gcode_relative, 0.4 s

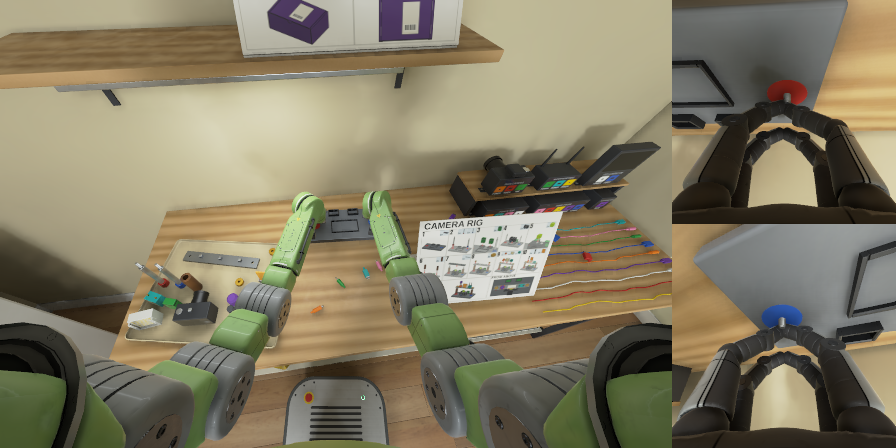R 734 -157 886, 54 -13 -83, 24 97 0, 0, tips 17 -5 145, 18 3 145, -18 4 145, -18 -5 145. L 717 83 887, 54 0 -84, -1 100 0, 0, tips 16 4 145, 18 -3 145, -18 -5 145, -18 4 145. Base. Head 0 52. Camera 122 0 1623, 61 0 -80, 0 -100 0

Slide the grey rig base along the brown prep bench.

T1 G91 G1 X-35.8 Y1.8 Z0.8 A0.6 B2.3 C-0.3 S0.0
T1 M100 (ring) 0.0 1.4 0.4
T2 G91 G1 X-66.5 Y-2.7 Z0.3 A-0.4 B4.1 C0.0 S0.0
T2 M100 (thumb) 0.3 -0.1 0.5
T2 M100 (index) 0.0 0.3 1.7
T2 M100 (middle) 0.0 0.8 0.6
T2 M100 (ring) 0.0 -0.5 0.5
M100 (base) -0.7 -0.1 0.0
